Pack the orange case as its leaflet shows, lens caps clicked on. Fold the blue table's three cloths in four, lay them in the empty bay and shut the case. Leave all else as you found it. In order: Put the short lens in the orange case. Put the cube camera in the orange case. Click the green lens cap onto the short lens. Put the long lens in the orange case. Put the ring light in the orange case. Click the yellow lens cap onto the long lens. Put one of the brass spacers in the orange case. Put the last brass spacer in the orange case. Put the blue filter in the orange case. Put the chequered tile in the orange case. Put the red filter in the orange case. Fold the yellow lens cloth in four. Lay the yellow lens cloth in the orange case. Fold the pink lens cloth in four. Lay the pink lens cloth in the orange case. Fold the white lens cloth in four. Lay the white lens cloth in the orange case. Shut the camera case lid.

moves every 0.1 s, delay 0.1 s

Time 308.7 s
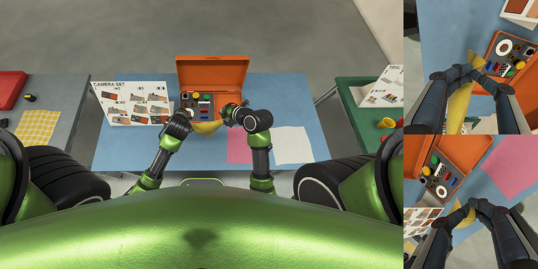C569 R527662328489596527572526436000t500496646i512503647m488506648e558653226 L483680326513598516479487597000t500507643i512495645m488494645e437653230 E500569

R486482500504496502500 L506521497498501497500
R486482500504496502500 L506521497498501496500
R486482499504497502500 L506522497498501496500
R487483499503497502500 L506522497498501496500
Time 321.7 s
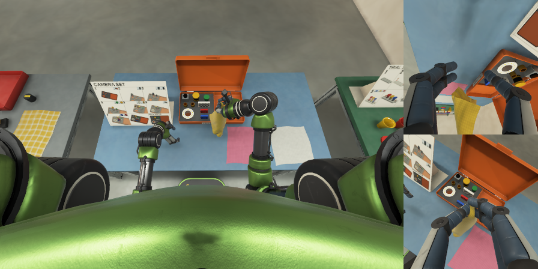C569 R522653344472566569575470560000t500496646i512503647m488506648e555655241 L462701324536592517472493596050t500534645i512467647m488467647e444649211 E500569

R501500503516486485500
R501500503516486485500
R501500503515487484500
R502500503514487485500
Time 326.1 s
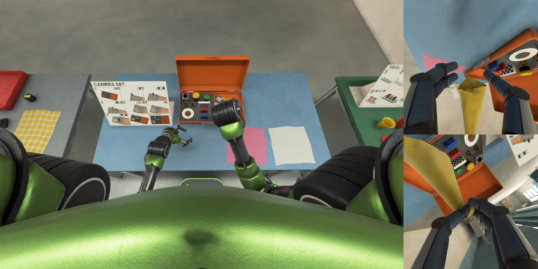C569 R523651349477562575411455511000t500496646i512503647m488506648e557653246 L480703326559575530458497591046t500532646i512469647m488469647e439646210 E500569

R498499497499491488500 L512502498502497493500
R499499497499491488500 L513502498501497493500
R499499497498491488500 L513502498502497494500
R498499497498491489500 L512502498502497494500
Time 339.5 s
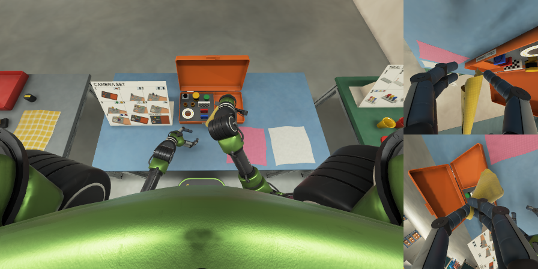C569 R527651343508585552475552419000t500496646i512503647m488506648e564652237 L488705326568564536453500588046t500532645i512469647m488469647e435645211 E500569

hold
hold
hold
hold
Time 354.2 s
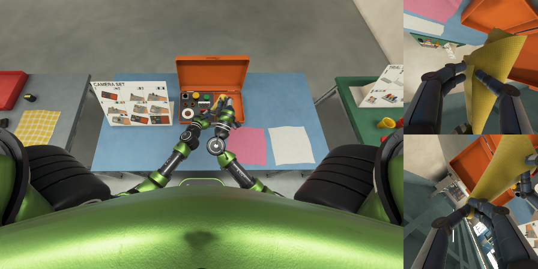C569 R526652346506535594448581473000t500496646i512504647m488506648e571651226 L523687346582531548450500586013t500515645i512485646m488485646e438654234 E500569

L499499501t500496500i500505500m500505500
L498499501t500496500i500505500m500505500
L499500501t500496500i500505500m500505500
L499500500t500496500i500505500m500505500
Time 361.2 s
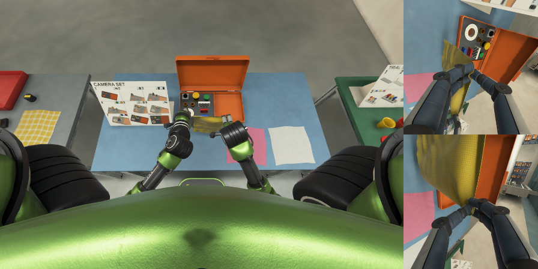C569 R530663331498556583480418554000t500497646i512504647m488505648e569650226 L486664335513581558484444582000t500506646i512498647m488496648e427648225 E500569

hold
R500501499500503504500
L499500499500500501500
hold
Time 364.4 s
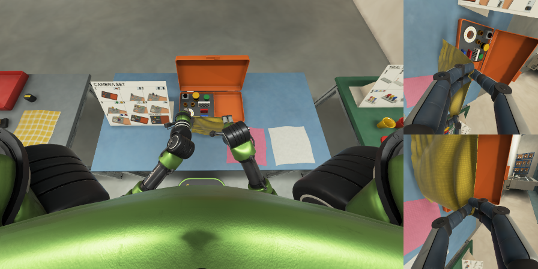C569 R530664331498556583491418556000t500497646i512504647m488505648e569650225 L486664335509581558487443581000t500506646i512498647m488496648e427649226 E500569

hold
hold
R497502492500500499500 L495502492
R493505485499500499500 L491504485
R490507479 L488506479
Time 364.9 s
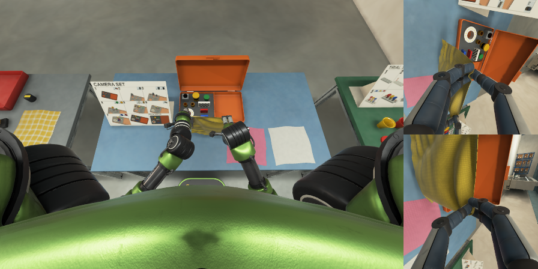C569 R529664330498556583491418556000t500497646i512504647m488505648e569650225 L485664334509581558487443581000t500506646i512498647m488496648e426649225 E500569

R488507477498500499500 L487507477
R488507477498500499500 L487508476499500501500
R488508478498500499500 L486508477
R489509479498500499500 L487508478
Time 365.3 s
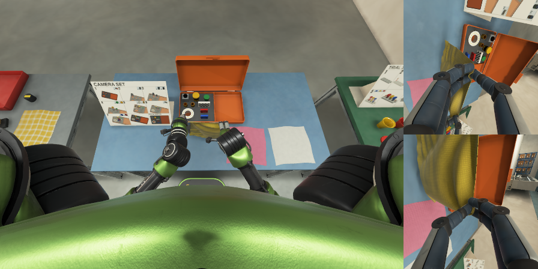C569 R526666324499558582490419557000t500497646i512504647m488505648e573649224 L481666327509581558487443581000t500506646i512498647m488496648e420646221 E500569

R489509480498500499500 L487508480499499501500
R490509481497501499500 L488509480
R490509481497501498500 L488510481
R491509483 L488510482
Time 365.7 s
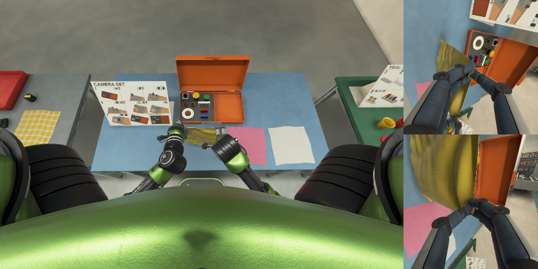C569 R522669318500560580490420559000t500497646i512504647m488505648e578648225 L478669321508582557487444582000t500506646i512498647m488496648e413642217 E500569

R491510484497500499500 L489510484499500501500
R492510486497500499500 L490510485
R493511487497500499500 L491510487
R495511490497500499500 L493511490
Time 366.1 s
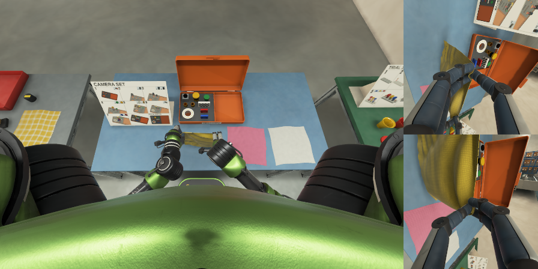C569 R519672313501562578489422562000t500497646i512504647m488505648e580648227 L475672316507582557487444582000t500506646i512498647m488496648e408639215 E500569

R497511493497500499500 L495512493499500500500
R499511497497500499500 L497512496
R500511500497500499500 L498512499
R501512503 L499512502499499500500
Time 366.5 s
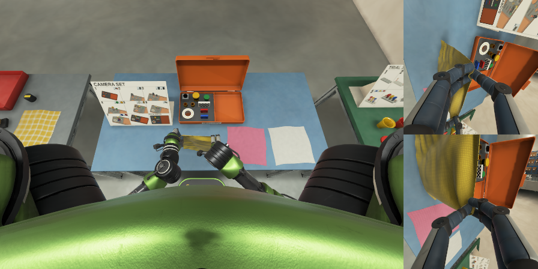C569 R518675311501564576489424564000t500497646i512504647m488505648e581648228 L473675314507582556487445582000t500506646i512498647m488496648e405637214 E500569

R502512505497500500500 L499512505
R502512508 L500512508
R502511511497500500500 L500511510
R502511515497500499500 L500511514500500500500
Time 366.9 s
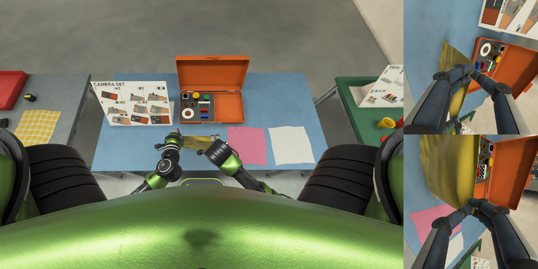C569 R518679313501567574489426567000t500497646i512504647m488505648e578649228 L473679316507583556487445583000t500506646i512498647m488496648e408638213 E500569

R503510519497500499500 L501511518
R503511521497500499500 L501512521
R503512523497500500500 L501512523
R503514523497500500500 L501514523
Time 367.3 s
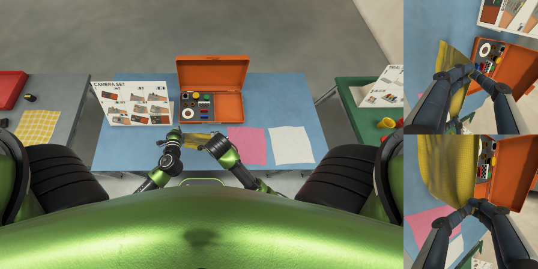C569 R518682318501569572489428569000t500497646i512504647m488505648e574650229 L474682321507583556487445583000t500506646i512498647m488496648e413640212 E500569

R503515523497500500500 L501515522
R503517521 L501517521
R503518521497500499500 L500519520
R503520520 L500520520
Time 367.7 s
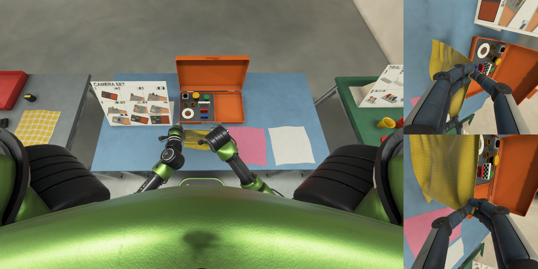C569 R518688326501572570489431571000t500497646i512504647m488505648e568651232 L474688329507583556487445583000t500506646i512498647m488496648e422644214 E500569

R503520520497500499500 L500520519
R503520519 L501520518
R503518517498500500500 L501518517
R502513512498500500500 L500513512
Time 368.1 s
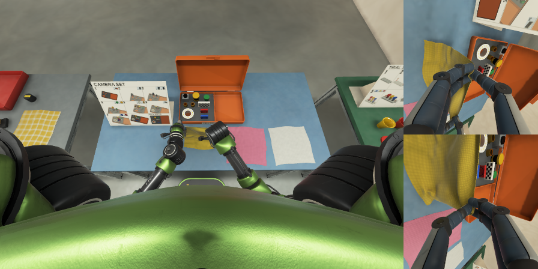C569 R519693331501573568489432573000t500497646i512504647m488505648e565652235 L475693334507583556487445583000t500506646i512498647m488496648e426646216 E500569

hold
L499503502
hold
hold
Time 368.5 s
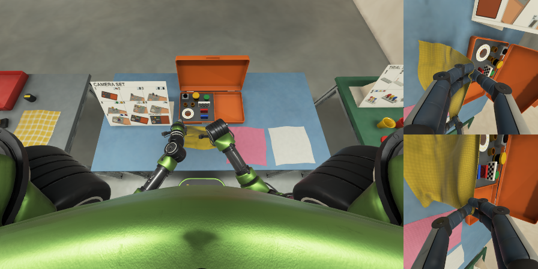C569 R518697330501574567489434574000t500497646i512504647m488505648e562654233 L474697333507583556487445583000t500506646i512498647m488496648e427648215 E500569

hold
hold
hold
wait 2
R500500500500502501500 L498500499
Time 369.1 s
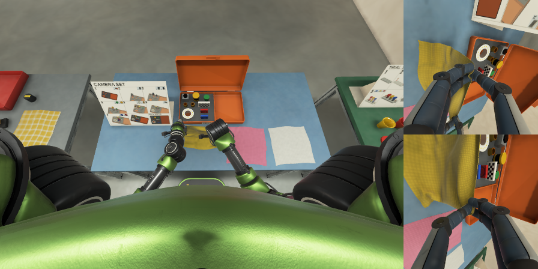C569 R519696333501574567489434574000t500497646i512504647m488505648e563652237 L475696337507583556487445583000t500506646i512498647m488496648e428647218 E500569

R498500501500504502500 L496499500
R497499501499506504500 L494499501
R496499502499507505500 L493499502500501500500
R495499502498508506500 L492499502
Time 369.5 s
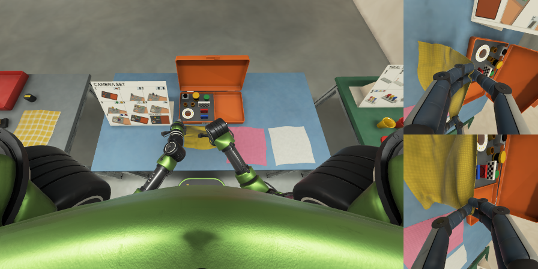C569 R518696334501575566494434575000t500497646i512504647m488505648e562653238 L474695337507583556487445583000t500506646i512498647m488496648e429647218 E500569

R494499503498509507500 L491499502500501501500
R493498503498509508500 L490498502
R492498503499510509500 L490498502
R492498503499511509500 L490498502
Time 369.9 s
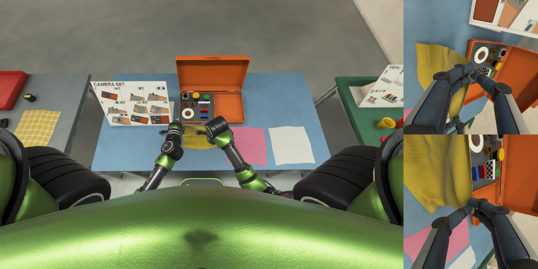C569 R515695335501576565508436576000t500497646i512503647m488505648e561653239 L471695338507583556489445583000t500506646i512498647m488496648e430647216 E500569

R492498503498511509500 L490498502500501501500
R493498503498511508500 L490498503
R493499503498510508500 L490498503
R494499503499509508500 L491498503
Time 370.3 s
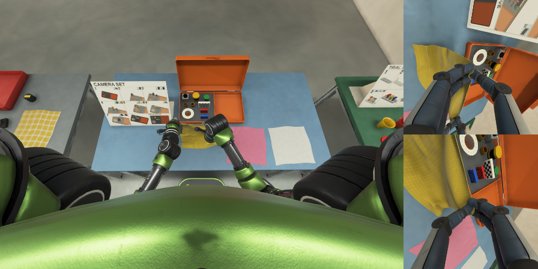C569 R513695336502578563522438576000t500497646i512502646m488505648e560653241 L469695339507583555490445583000t500506646i512498647m488496648e432647215 E500569

R494499502499508507500 L492498502
R495499502499508506500 L493499501
R495499501499507505500m500486493 L494499501
R497499501499505504500
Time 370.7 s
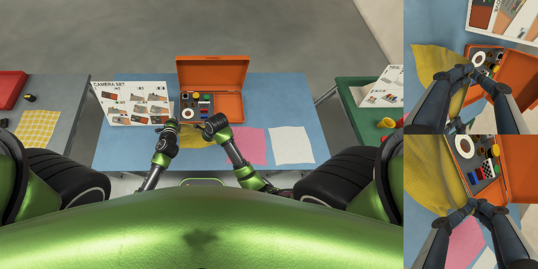C569 R510696333501579562533441574000t500497646i512502646m488506648e558654238 L465696336507583555490445583000t500506646i512498647m488496648e432648211 E500569

L497499500
hold
hold
hold
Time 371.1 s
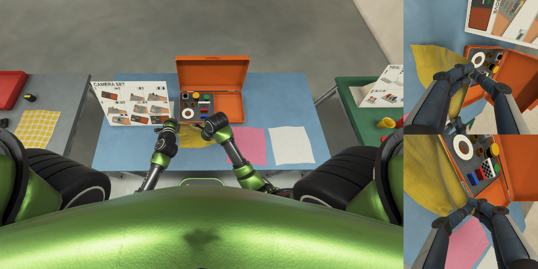C569 R509696334501579561537443573000t500497646i512502646m488506648e558654239 L464696337507583555490445583000t500506646i512498647m488496648e433648211 E500569

R502503502500499499500 L500502501
R502506505500498499500 L500505503500501500500
R502509508499498498500 L500508506
R502511509498497498500 L500510507
R502512511498497497500 L500512508499500500500
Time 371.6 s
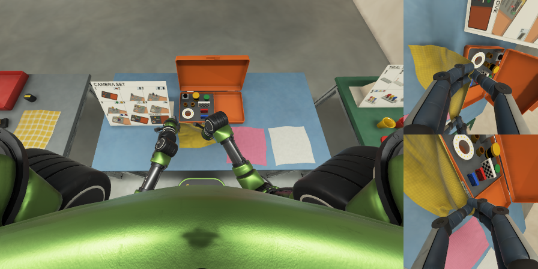C569 R510696339501580560535444575000t500497646i512502646m488506648e558653244 L466696342507583555491445583000t500506646i512498647m488496648e435647216 E500569

R502514513498496497500 L500513509
R502515513498496497500 L500514510
R502516514497496497500 L500515511499500500500
R502516514497496497500 L500514511
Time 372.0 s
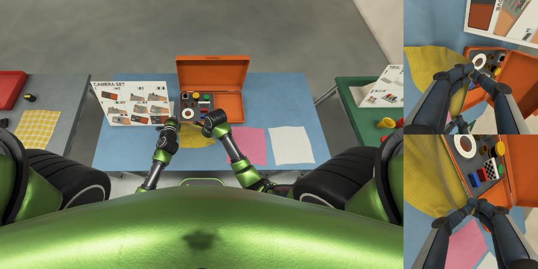C569 R509702340500581558531445577000t500497646i512502646m488506648e555655245 L464702341507584554491446584000t500506646i512498647m488496648e436650215 E500569

R503515514497496497500 L501514511499499500500
R503514513498497497500 L501513509
R502513512498497497500 L501512508499500500500
R502512510498497497500 L500511507499500500500
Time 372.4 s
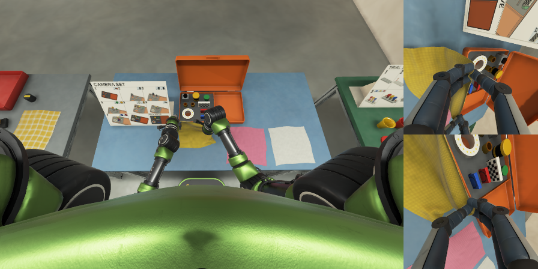C569 R510707344500583556527446580000t500497646i512502646m488506648e552654250 L465706345506584554491447584000t500506646i512498647m488496648e437651219 E500569

R502510509 L500509506499500500500
R502507506 L500506504
hold
R502502500500499499500
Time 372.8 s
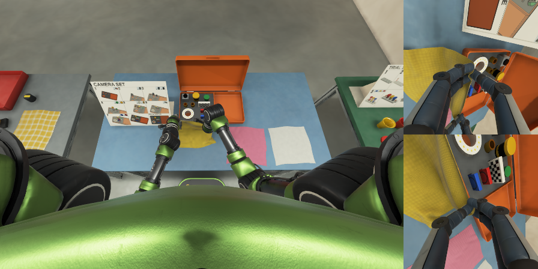C569 R510709346501584554524447581000t500497646i512502646m488506648e551654252 L465709346506585553491448585000t500506646i512498647m488496648e438652221 E500569

hold
hold
hold
R501500497500499499500 L499501496
R501501495499498499500 L499501493
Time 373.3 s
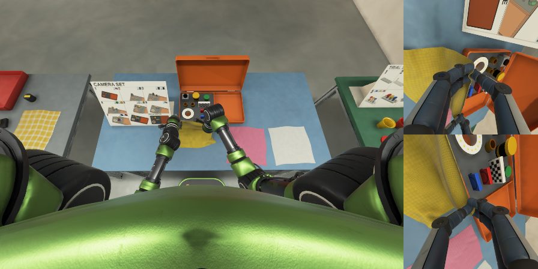C569 R510710347501584554524447581000t500497646i512502646m488506648e551654253 L465709347506585553491448585000t500506646i512498647m488496648e438652222 E500569

R502501493499498498500 L500502490
R502502491499497498500 L500502489499499500500
R502502490499497498500 L500503488
R502503490499497498500 L500504487
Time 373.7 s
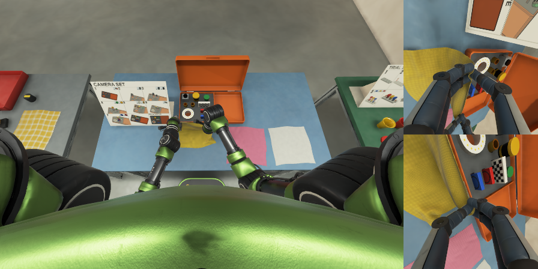C569 R510710344500585553521448583000t500497646i512502646m488506648e551654251 L465710344506585552490448585000t500506646i512498647m488496648e437651220 E500569

R502504489499497497500 L500505485
R502504488499496497500 L500506484499499500500
R502505486499496497500 L500507483
R502506485498495497500 L500508483
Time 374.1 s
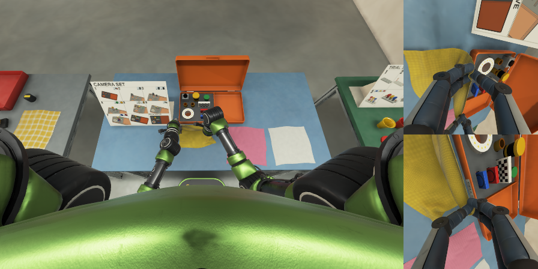C569 R510711342501585552517448584000t500497646i512502646m488506648e552654250 L465711340506585552490449585000t500506646i512498647m488496648e436651218 E500569

R502507484498495497500 L500509481499499500500
R503509483499495497500 L500510479
R503510482499495497500 L500512478499499500500
R503512481499494497500 L500513477
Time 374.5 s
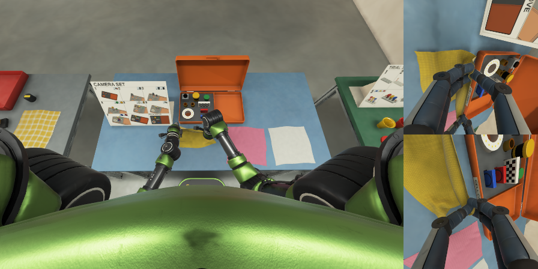C569 R510714337500586551512450586000t500497646i512502646m488506648e553654248 L465714335505586551489449586000t500506646i512498647m488496648e434650215 E500569

R503513481499494497500 L500514477499498501500
R503515481499494497500 L501514478
R503515483500494497500 L501514480
R502514484500494498500 L500514482499499500500
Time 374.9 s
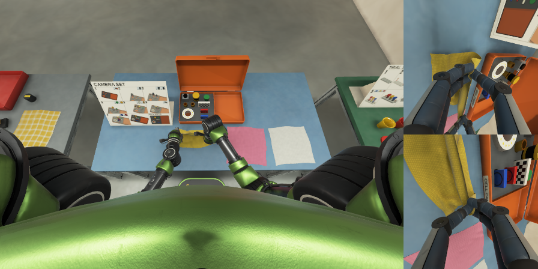C569 R512716335500587550505450587000t500497646i512502646m488506648e556653248 L467717332504586551489450586000t500506646i512498647m488496648e431647216 E500569

R502513486500494498500 L500514483499499500500
R502512487499495498500 L500513485
R502512489499496498500 L501512486499499501500
R502512490499496499500 L500511488
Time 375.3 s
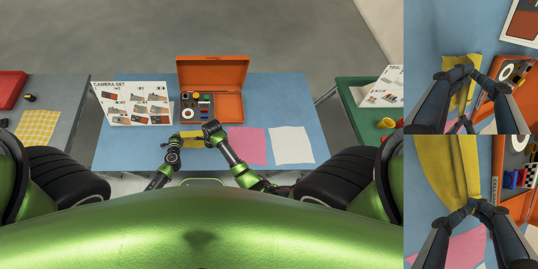C569 R512720331498587549500451587000t500497646i512502646m488506648e557653245 L467721327503586550488450586000t500506646i512498647m488496648e428646216 E500569

R502511491499496499500 L500511489499499500500
R502511492500496499500 L500510490499499500500
R502510492500496499500 L500509490499499500500
R502509493 L500509491
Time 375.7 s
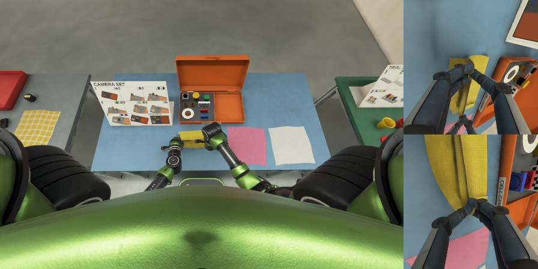C569 R511725325497587549496451587000t500497646i512502646m488506648e557655241 L466725321502587550488451586000t500506646i512498647m488496648e426647213 E500569

R501507495 L500507493499499500500
R501504497
hold
hold
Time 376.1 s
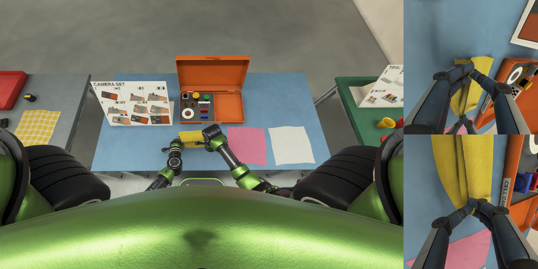C569 R512726327496587548494451587000t500497646i512502646m488506648e558653244 L468726323502587549487452587000t500506646i512498647m488496648e425646217 E500569

hold
R501496503 L499496503
R501492506 L499492507
R501488510501500499500 L499488510500501500500
R501487511 L499487512
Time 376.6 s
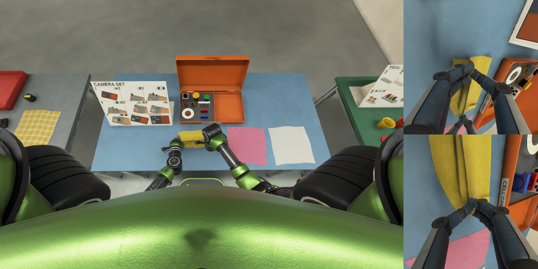C569 R512724329496587549494451587000t500497646i512502646m488506648e558653244 L467724325502587549487452587000t500506646i512498647m488496648e426646217 E500569

R500486513502501500500 L499486514
R500485514 L499485516501501500500
R500484516502501500500 L499484518501501500500
R501484518502501499500 L498484519501502500500
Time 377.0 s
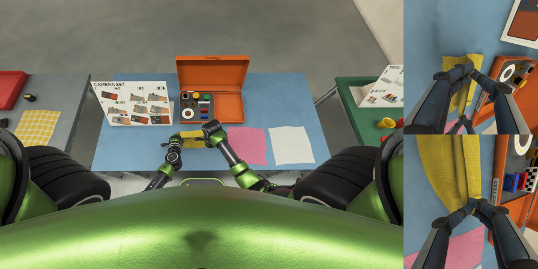C569 R511721329497587550495450587000t500497646i512502646m488506648e556655243 L466722325502587549488451587000t500506646i512498647m488496648e428648213 E500569

R500484520502502499500 L498484520501502500500
R500484521 L498485521
R500484522501502500500 L498485522502502499500
R500485523501502500500 L498485524
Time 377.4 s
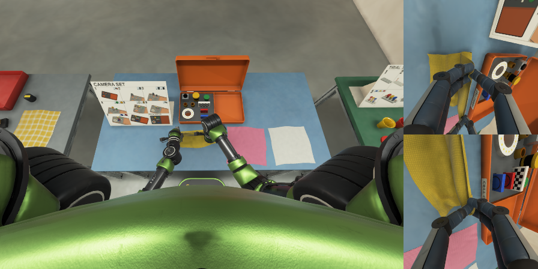C569 R512715339498586551497449586000t500497646i512502646m488506648e555653250 L467716335503587550490451586000t500506646i512498647m488496648e432647218 E500569

R500486524500502500500 L498486524
R500488524500502499500 L498488523501501499500
R500490522500502499500 L498491521
R501493520 L499494519
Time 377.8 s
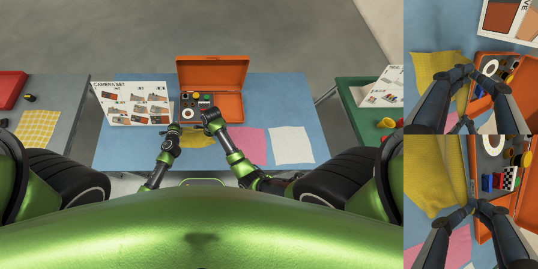C569 R510712343499586551499449586000t500497646i512502646m488506648e550654253 L465713340505586551491450586000t500506646i512498647m488496648e436651218 E500569

R501496517 L499496517
R501499514 L500498514
R501500512 L500499512500500499500
R502501510 L500500510499500499500
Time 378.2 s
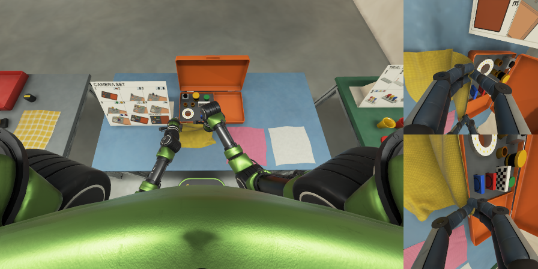C569 R510711348500586551500449586000t500497646i512502646m488506648e548653257 L465712345505586551491450586000t500506646i512498647m488496648e438652221 E500569

R502502509 L499500509
R502503508 L500501507
hold
L500500502
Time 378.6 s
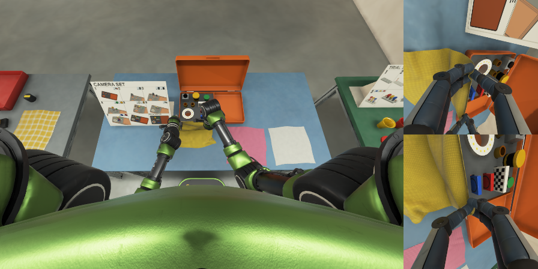C569 R510712351500586551500449586000t500497646i512502646m488506648e548653259 L465712347506586550491450586000t500506646i512498647m488496648e439652223 E500569

hold
hold
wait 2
R501503498 L500503497
R501506496 L500506496
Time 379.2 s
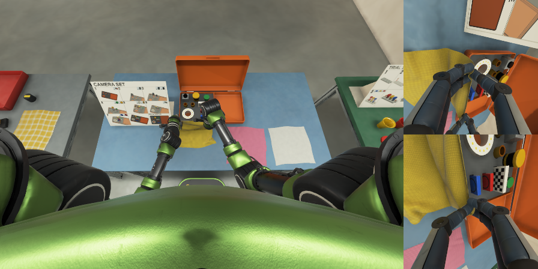C569 R510712351500586551500449586000t500497646i512502646m488506648e547653260 L465712348506586550491450586000t500506646i512498647m488496648e439653224 E500569

R501509494 L500508494
R501510493 L500509492501500500500
R502510491 L500510491
R502510490 L500510489501500500500
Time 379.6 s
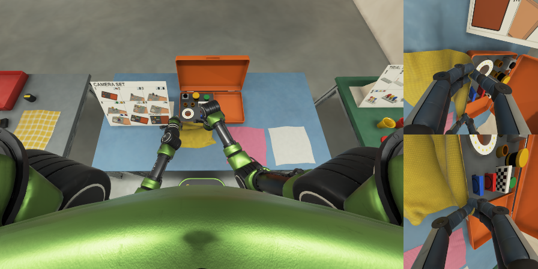C569 R510715350500586551500449586000t500497646i512502646m488506648e548653259 L465715346506586551491450586000t500506646i512498647m488496648e439652223 E500569

R502510489 L500510488501500501500
R502510487 L500510486
R502511484 L500510483501499500500
R502511482500499500500 L500511480
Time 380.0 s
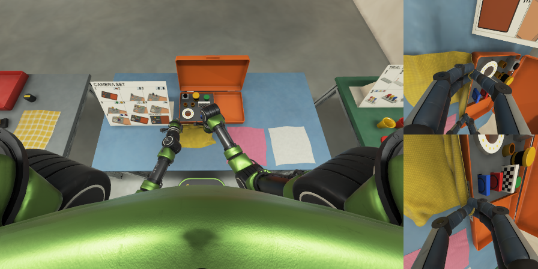C569 R510717347500586551500449586000t500497646i512502646m488506648e549653257 L465718344505586551491449586000t500506646i512498647m488496648e438652222 E500569

R502511480 L500511477500499500500
R502510478501498500500 L500511476500499501500
R503511476500498500500 L501511475
R503511476500498500500 L501511474499498501500
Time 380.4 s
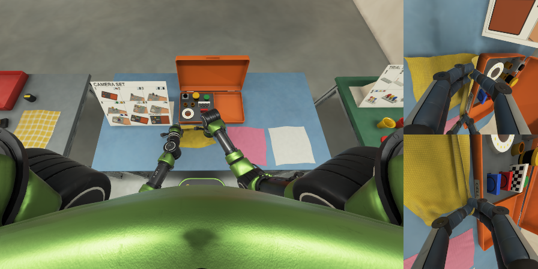C569 R510721341499586551499449586000t500497646i512502646m488506648e551654251 L466721337504585552491449585000t500506646i512498647m488496648e435651218 E500569

R503512475500497500500 L501511474
R502511476500497500500 L500512473499498500500
R502511475499497500500 L500511474499498500500
R501510477 L500510476
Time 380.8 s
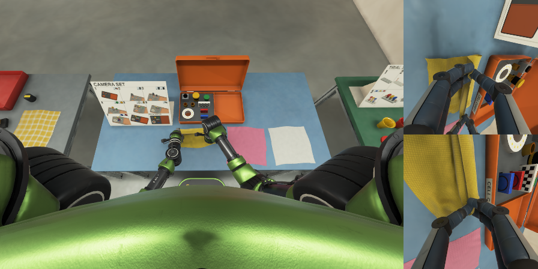C569 R511724335497586551497449586000t500497646i512502646m488506648e553655247 L466724330503586551490449586000t500506646i512498647m488496648e432650216 E500569

R501509479499498500500 L500509478498499500500
R501508481499498499500 L500509480498499501500
R502508482499498499500 L500508482
R502507484499498499500 L500507484499498501500
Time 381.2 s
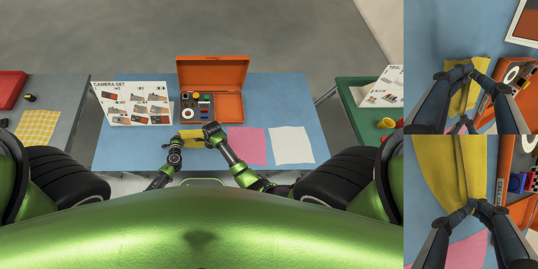C569 R512726331497587550496450587000t500497646i512502646m488506648e557653246 L467726327502587550489450586000t500506646i512498647m488496648e428647218 E500569

R502506486499498499500 L500506485499498500500
R501505488 L500505487499498500500
R501504491499499499500 L500504490
hold
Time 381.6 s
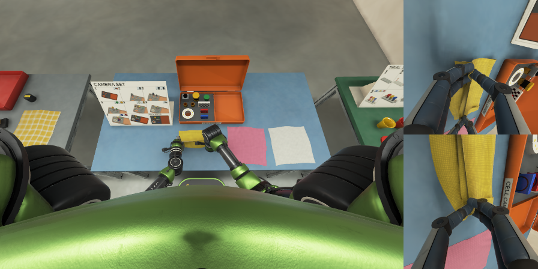C569 R512728327496587549494451587000t500497646i512502646m488506648e558653244 L467728323501587549488451586000t500506646i512498647m488496648e425646218 E500569

hold
L499501498499500500500
hold
hold
